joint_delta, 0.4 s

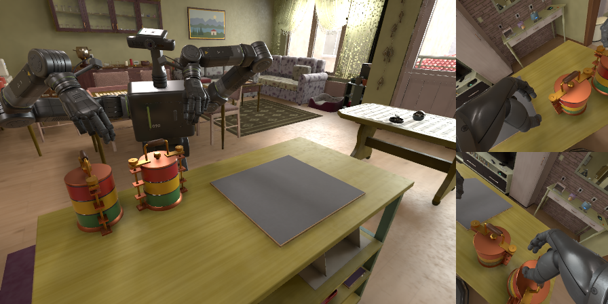R joints 115 56 -69 102 101 -82 28, 497 -195 263, -9 19 -98, 89 46 0, 38, tips 15 20 124, 23 73 125, 7 74 125, -9 40 66, -21 39 60. L joints 151 35 -98 122 97 -80 101, 411 60 263, 4 -21 -98, -98 -17 0, 38, tips 15 -20 124, 24 -73 125, 6 -73 126, -10 -40 66, -21 -39 59. Torso joints 168. Base. Camera 1186 -70 508, -85 30 -43, 33 94 1

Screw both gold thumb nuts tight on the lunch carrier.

R505517501491514490477500t500500500i500500500m500500500r500500500l500500500 L510524508516516488491501t500500500i499500500m500500500r500500500l501500500 B500500500
